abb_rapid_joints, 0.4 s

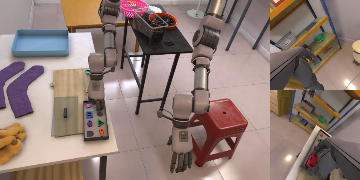R joints -26 10 102 10 -47 -3, 288 -317 41, -13 -1 -99, 99 7 -13, 42, tips 15 18 125, 23 76 126, 5 76 125, -11 41 62, -27 38 56. L joints 35 -17 39 153 40 -160, 622 -23 104, 0 0 -100, -100 0 0, 96, tips 15 12 123, 26 -105 124, 5 -106 125, -16 -106 122, -40 -102 103. Torso joints 650. Base. Camera 1082 -308 916, -71 14 -69, 8 99 12
T_ROB_R: MoveAbsJ [-26.0,9.6,102.0,10.1,-46.6,-2.9], vmax, fine, tool0;
T_ROB_R: g_MoveTo 42.4;
T_ROB_R: Set_thumb [14.8,18.4,124.5];
T_ROB_R: Set_index [23.1,75.7,125.7];
T_ROB_R: Set_middle [5.0,75.9,125.2];
T_ROB_R: Set_ring [-11.5,41.0,61.8];
T_ROB_R: Set_little [-27.3,38.4,55.8];
T_ROB_L: MoveAbsJ [34.8,-16.6,38.9,153.5,39.7,-159.6], vmax, fine, tool0;
T_ROB_L: g_MoveTo 96.0;
T_ROB_L: Set_thumb [15.0,12.0,123.1];
T_ROB_L: Set_index [25.9,-105.4,124.4];
T_ROB_L: Set_middle [5.0,-106.2,125.3];
T_ROB_L: Set_ring [-16.1,-106.3,121.7];
T_ROB_L: Set_little [-39.7,-102.0,103.2];
Set_torso [650.3];
Set_base [0.0,0.0,0.0];

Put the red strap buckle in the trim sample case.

T_ROB_R: MoveAbsJ [-25.9,9.6,101.7,10.1,-46.4,-3.0], vmax, fine, tool0;
T_ROB_R: g_MoveTo 45.8;
T_ROB_R: Set_thumb [14.8,17.2,124.6];
T_ROB_R: Set_index [23.1,78.1,125.8];
T_ROB_R: Set_middle [5.0,78.2,125.4];
T_ROB_R: Set_ring [-11.3,40.6,62.1];
T_ROB_R: Set_little [-27.1,38.5,55.8];
Set_base [-0.1,-0.1,0.0];
